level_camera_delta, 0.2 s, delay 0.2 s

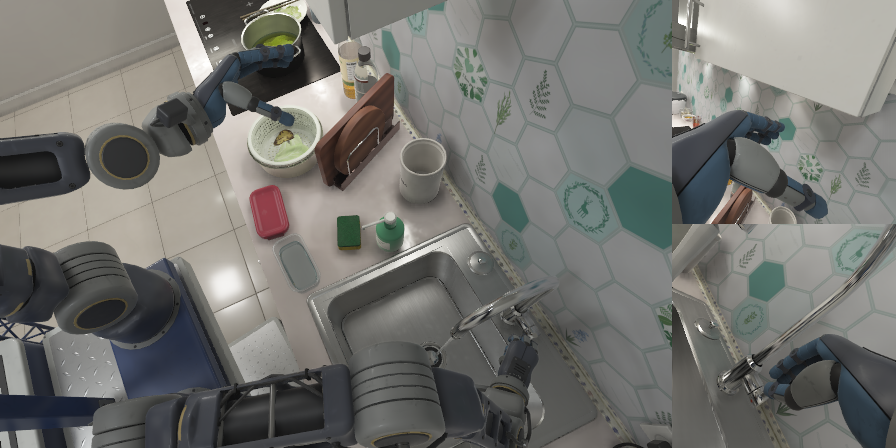R 266 877 116, 24 89 39, 50 -45 74, 4, tips 13 31 104, 18 48 105, 3 47 105, -11 49 103. L -109 363 379, 94 34 9, 2 19 -98, 81, tips 13 10 103, 18 -89 104, 3 -89 105, -11 -90 102. Camera 1866, -11 90 43, 99 12 0

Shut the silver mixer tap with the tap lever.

R495505503497497499501t500500500i500500500m500500500r500500500 L500500500500500500500
